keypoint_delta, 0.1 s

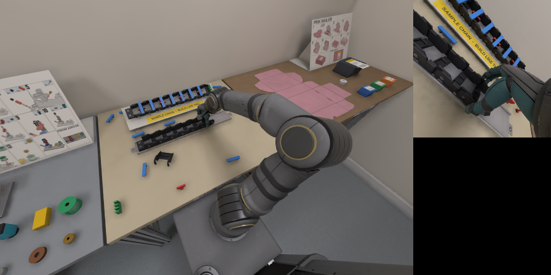R -15 495 500, 0 100 -1, -46 1 89, 64, tips 12 1 104, 18 78 105, 3 78 105. Base. Head -27 52. Camera 1375, 0 78 62, 100 0 0

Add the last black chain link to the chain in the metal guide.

R500490500502500497498500505t500499500i500501500m500500500 B500500500
